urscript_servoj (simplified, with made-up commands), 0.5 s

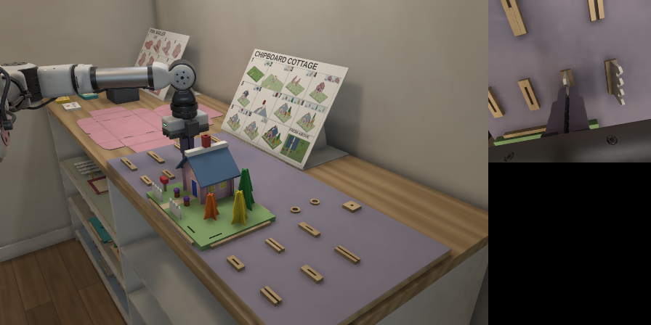R joints -77 87 90 103 93 90 63, 694 217 51, 0 0 -100, 100 1 0, 2. Torso joints 631. Base. Camera 270 -667 481, 51 75 -42, 82 -57 -1
servoj([-1.3451, 1.5230, 1.5759, 1.7977, 1.6181, 1.5760, 1.1058])
rq_move(250)
set_torso([0.631])
set_base([0.000, 0.000, 0.0000])

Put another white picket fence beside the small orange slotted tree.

servoj([-1.3426, 1.6039, 1.4849, 1.7922, 1.5186, 1.6474, 1.1055])
rq_move(254)
set_base([0.000, 0.000, 0.0002])
